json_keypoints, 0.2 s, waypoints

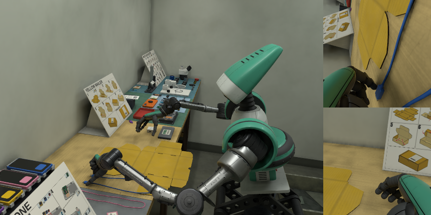R 575 -204 865, 13 55 -82, 99 -13 7, 76, tips 15 1 124, 21 93 126, 4 92 125, -13 92 122, -27 91 108. L 693 214 813, 64 7 -77, -10 99 1, 49, tips 15 -3 126, 14 -90 126, 6 -43 73, -10 -40 65, -21 -39 58. Base. Camera 205 1251 1540, 18 -92 -33, -97 -22 6
{"right": {"points": [559.5, -270.2, 964.1, 527.9, -197.7, 861.9, 622.7, -210.5, 868.5], "thumb": [15.0, 1.4, 124.4], "index": [21.0, 92.5, 125.6], "middle": [4.0, 92.1, 125.4], "ring": [-12.5, 92.4, 121.8], "little": [-27.1, 91.4, 108.4]}, "left": {"points": [616.6, 205.4, 904.9, 689.3, 248.5, 813.0, 696.4, 179.8, 812.4], "thumb": [14.6, -2.7, 125.6], "index": [14.0, -90.2, 126.3], "middle": [6.0, -43.5, 72.6], "ring": [-9.9, -40.0, 64.5], "little": [-21.5, -39.2, 58.3]}, "base": [0.0, 0.0, 0.000]}

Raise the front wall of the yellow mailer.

{"right": {"points": [560.3, -270.1, 963.4, 528.3, -197.6, 861.2, 623.7, -210.4, 867.8], "thumb": [15.1, 0.7, 124.0], "index": [21.0, 92.7, 125.5], "middle": [4.1, 92.3, 125.5], "ring": [-12.5, 92.5, 121.8], "little": [-27.7, 94.1, 107.2]}, "left": {"points": [617.1, 205.5, 901.8, 689.9, 243.5, 809.7, 695.9, 185.9, 808.8], "thumb": [15.3, -10.1, 126.0], "index": [16.0, -83.2, 126.3], "middle": [6.0, -43.6, 70.0], "ring": [-9.9, -40.0, 62.0], "little": [-20.5, -40.2, 55.3]}}
